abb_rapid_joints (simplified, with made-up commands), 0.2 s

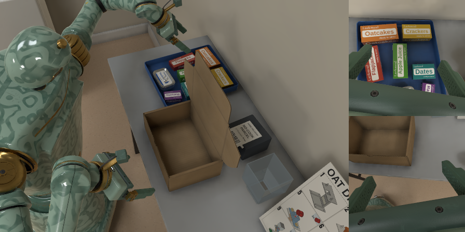R joints 84 56 -30 142 -125 107 -1, 445 -162 244, 49 50 -72, 72 -70 0, 110. L joints 125 96 -86 132 -139 97 21, 487 447 209, 64 18 -74, 26 -97 0, 110. Torso joints 173. Base. Camera 604 -543 1005, -10 61 -79, 99 16 0
T_ROB_R: MoveAbsJ [83.9,56.4,-29.8,141.7,-125.2,107.1,-1.3], v10, fine, tool0;
T_ROB_R: g_MoveTo 110.0;
T_ROB_L: MoveAbsJ [125.2,95.9,-86.2,131.6,-138.6,97.0,20.7], v10, fine, tool0;
T_ROB_L: g_MoveTo 110.0;
Set_torso [173.2];
Set_base [0.0,0.0,0.0];

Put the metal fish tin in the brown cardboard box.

T_ROB_R: MoveAbsJ [83.9,56.5,-29.8,141.7,-125.1,107.1,-1.3], v10, fine, tool0;
T_ROB_L: MoveAbsJ [125.0,97.1,-86.4,131.8,-136.5,95.1,18.4], v30, fine, tool0;
